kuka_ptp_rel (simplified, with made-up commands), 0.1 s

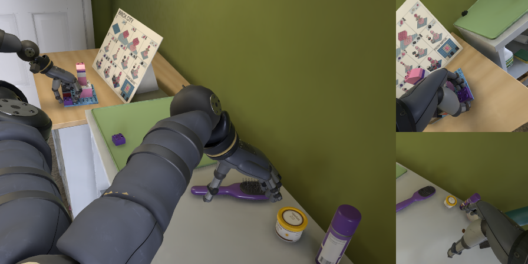R joints 67 109 -56 135 -108 73 -120, 370 -449 1051, 0 0 -100, 88 -48 0, 96, tips 15 -12 123, 21 106 124, 4 106 125, -13 107 122, -28 104 102. L joints 86 88 -115 102 97 -25 -18, 457 435 825, 1 -3 -100, -92 40 -2, 33, tips 15 -20 124, 24 -68 125, 6 -68 124, -10 -42 56, -22 -41 51. Torso joints 676. Base. Camera -37 -701 1492, 62 56 -56, 71 -70 9

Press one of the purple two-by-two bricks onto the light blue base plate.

R: PTP_REL {A1 -0.02, A2 -0.07, A3 0.03, A4 -0.01, A5 -0.03, A6 0.06, A7 0.03}
L: PTP_REL {A1 -0.02, A2 -0.04, A3 -0.01, A4 -0.07, A5 0.09, A6 0.02, A7 -0.08}
L: GRIP(39.7)
L: SET_thumb({thumb_x 0.0, thumb_y -1.9, thumb_z -0.1})
L: SET_index({index_x 0.0, index_y 1.0, index_z -1.0})
L: SET_middle({middle_x 0.0, middle_y 1.0, middle_z 0.1})
L: SET_ring({ring_x 0.0, ring_y 1.0, ring_z 4.0})
L: SET_little({little_x 1.0, little_y 1.0, little_z 0.0})
